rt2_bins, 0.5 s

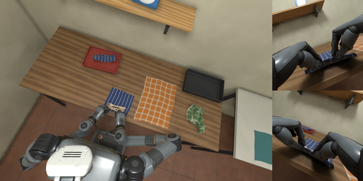R 370 -16 56, 39 39 -84, 90 3 43, 0, tips 15 38 125, 24 50 125, 6 50 125, -14 42 56. L 375 58 54, 50 -39 -77, -84 0 -54, 0, tips 17 -38 125, 24 -53 126, 6 -50 126, -14 -43 56. Base. Camera 201 -104 1146, 35 0 -94, 30 -95 11

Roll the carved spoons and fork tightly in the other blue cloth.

0 129 128 129 127 130 128 255 128 128 128 128 128 128 128 128 128 128 128 128 127 128 132 129 150 129 255 128 128 128 128 128 128 128 128 128 128 128 128 128 128 128
